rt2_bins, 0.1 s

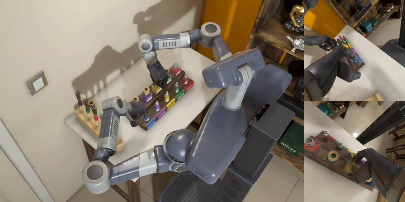R 478 -148 138, 22 0 -98, -98 1 -22, 43, tips 15 18 124, 23 76 125, 6 76 125, -10 40 66, -22 39 59. L 384 100 143, 0 0 -100, 18 98 0, 41, tips 15 -19 124, 24 -75 125, 6 -75 125, -10 -41 66, -21 -39 60. Base. Camera -169 692 1382, 38 -47 -80, -77 -64 1

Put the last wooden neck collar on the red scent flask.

0 128 128 128 128 128 128 156 128 132 128 128 124 128 128 125 128 128 128 128 128 128 128 128 128 128 128 128 128 146 128 128 128 128 128 128 128 128 128 128 128 128 128 128 128 128 128 128
